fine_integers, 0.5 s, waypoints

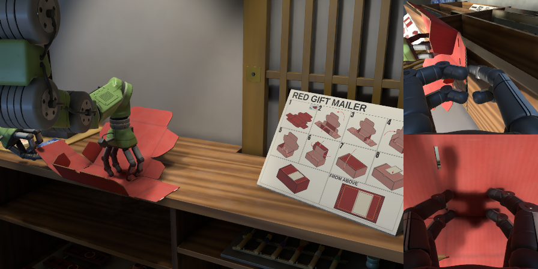R 508 -64 18, 2 1 -100, 3 100 1, 51, tips 18 -33 147, 18 34 147, -18 33 146, -18 -34 147. L 439 218 52, 24 -77 -59, 3 62 -79, 0, tips 0 1 148, 18 -11 108, -18 -11 108, -18 11 108. Base. Camera -553 -930 572, 83 46 -31, 48 -88 -2
50840,-6381,1770,542,31232,119,5128,1836,-3320,14659,1842,3408,14656,-1842,3263,14644,-1842,-3396,14654,43926,21823,5165,-1217,26102,-12750,0,31,105,14760,1842,-1117,10846,-1842,-1130,10813,-1842,1124,10833,0,0,0

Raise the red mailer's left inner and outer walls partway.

50384,-6435,242,530,31238,-39,5090,1835,-3056,14661,1842,3672,14859,-1842,3255,14620,-1842,-3092,14752,43800,15791,11109,508,28117,-13780,0,16,-136,14610,1842,-1108,10837,-1842,-1185,10845,-1842,1087,10848,0,7,4
